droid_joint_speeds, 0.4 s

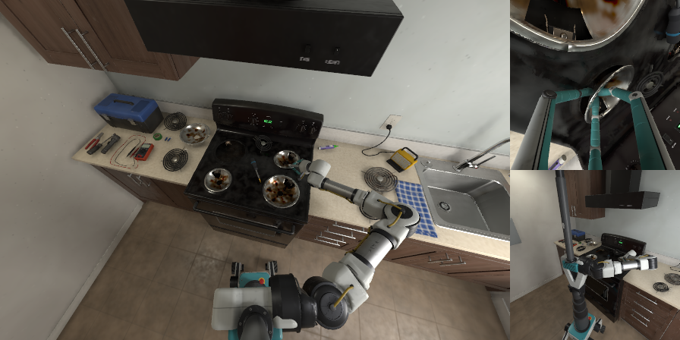R joints 103 59 -122 104 65 -29 36, 733 -271 16, 59 29 -76, 68 33 65, 6, tips 0 -11 198, 7 5 198, -7 5 198. Torso joints 358. Base. Head -1 56. Camera 78 -11 956, 56 -1 -83, -2 -100 0

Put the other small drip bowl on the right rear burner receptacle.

[0.07, 0.10, 0.00, 0.11, 0.01, -0.06, -0.03, 0.80, 0.000, -0.025, 0.003, 0.012, 0.007, 0.002, -0.013, 0.007, 0.001, 0.000, 0.000, 0.000, 0.002, 0.00, 0.00]
